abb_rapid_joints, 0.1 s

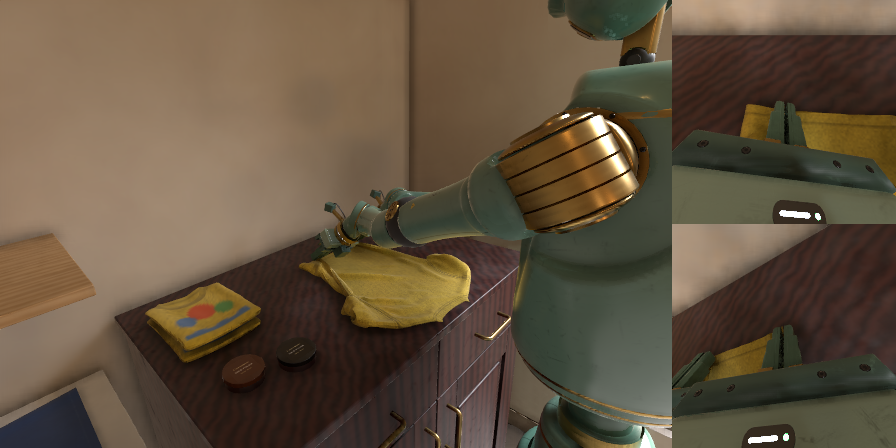R joints 52 11 -48 57 33 -49 -121, 702 -119 24, 74 17 -65, -1 -97 -26, 3. L joints 62 -16 -49 23 2 -59 -116, 702 38 25, 74 19 -64, 0 -96 -29, 3. Torso joints 403. Base. Camera -73 672 487, 69 -64 -35, -70 -72 -6
T_ROB_R: MoveAbsJ [52.1,11.2,-47.6,56.6,33.1,-49.0,-121.4], vmax, fine, tool0;
T_ROB_R: g_MoveTo 3.2;
T_ROB_L: MoveAbsJ [62.3,-15.9,-49.2,22.8,2.1,-58.6,-116.3], vmax, fine, tool0;
T_ROB_L: g_MoveTo 2.8;
Set_torso [403.1];
Set_base [0.0,0.0,0.0];

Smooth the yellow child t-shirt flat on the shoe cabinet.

T_ROB_R: MoveAbsJ [52.1,11.2,-47.6,56.5,33.1,-48.9,-121.4], vmax, fine, tool0;
T_ROB_R: g_MoveTo 5.4;
T_ROB_L: MoveAbsJ [61.7,-15.1,-48.5,24.7,3.0,-58.5,-116.5], vmax, fine, tool0;
T_ROB_L: g_MoveTo 21.8;
Set_base [-0.1,0.0,0.0];
